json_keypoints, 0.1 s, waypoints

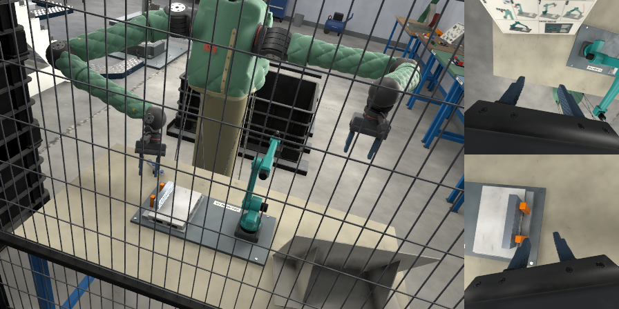R 702 -56 109, 42 13 -90, 33 -94 2, 46. L 635 638 404, 1 -1 -100, 0 -100 1, 66. Base. Camera 1680 407 929, -83 -14 -54, -27 95 17
{"right": {"points": [652.2, -71.8, 217.0, 691.4, -25.2, 108.5, 713.4, -87.2, 109.8]}, "left": {"points": [634.7, 638.3, 523.5, 635.4, 594.7, 403.8, 635.4, 680.6, 403.3]}, "base": [0.0, 0.0, 0.000]}

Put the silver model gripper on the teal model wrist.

{"right": {"points": [623.8, -107.8, 223.2, 633.4, -63.7, 107.3, 670.9, -117.6, 108.5]}, "left": {"points": [634.7, 638.5, 523.2, 635.8, 595.3, 403.3, 635.1, 681.2, 403.1]}, "base": [0.1, 0.1, -0.001]}
